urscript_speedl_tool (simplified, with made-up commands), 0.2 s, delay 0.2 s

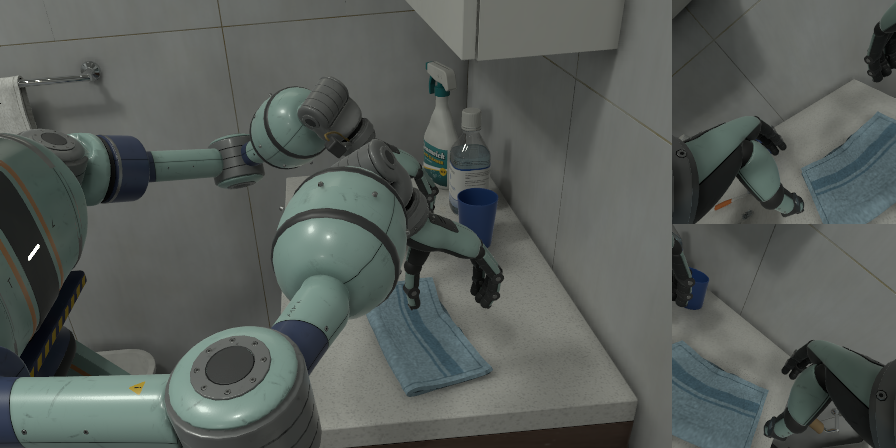R 109 473 639, 0 100 0, 99 0 17, 70, tips 15 4 125, 21 89 125, 4 89 125, -12 90 121. L 67 471 850, 0 100 0, -99 0 -16, 70, tips 15 -4 125, 21 -89 126, 4 -89 125, -12 -90 122. Camera 1479, -4 49 87, 100 7 0

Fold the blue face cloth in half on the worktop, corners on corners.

right: speedl(in_tool([-0.004, -0.001, -0.002, 0.00, 0.00, 0.00]), a=5)
right: rq_move(69)
right: set_thumb([0.000, 0.000, 0.000])
right: set_index([0.000, 0.000, 0.000])
right: set_middle([0.000, 0.000, 0.000])
right: set_ring([0.000, 0.000, 0.000])
left: speedl(in_tool([0.005, 0.005, -0.002, 0.00, 0.00, 0.00]), a=5)
left: rq_move(68)
left: set_thumb([0.000, 0.000, 0.000])
left: set_index([0.000, 0.000, 0.000])
left: set_middle([0.000, 0.000, 0.000])
left: set_ring([0.000, 0.000, 0.000])
